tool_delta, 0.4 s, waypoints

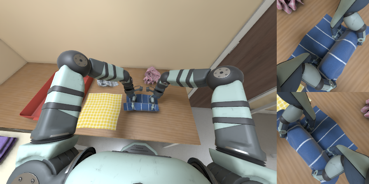R 87 599 278, -19 57 -80, -14 79 60, 45, tips 12 11 104, 17 70 105, 3 67 105, -11 63 102. L -29 597 285, 6 58 -81, -17 -80 -58, 54, tips 13 -3 104, 17 -69 105, 3 -69 105, -11 -66 103. Base. Head 5 55. Camera 641, 0 82 57, 100 0 0

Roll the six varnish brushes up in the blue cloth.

R499501498517502502485t502518497i500489499m501494499r500498500 L501499496483502497485t501479499i500508500m501507499r501503499
